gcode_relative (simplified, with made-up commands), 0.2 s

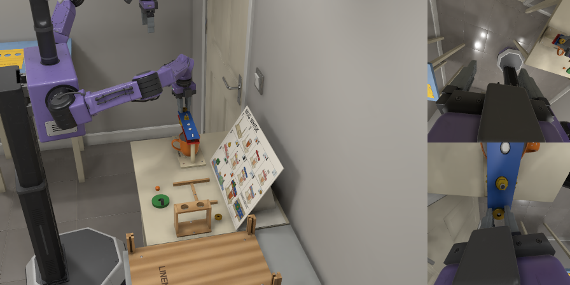R 567 -8 165, 0 0 -100, -99 -14 0, 25. L 499 309 433, 0 0 -100, 0 -100 0, 94. Base. Camera 35 -1701 1227, 30 76 -57, 93 -35 3

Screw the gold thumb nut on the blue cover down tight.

T1 G91 G1 X0.0 Y0.0 Z0.9 A0.0 B0.0 C0.0 S39.1
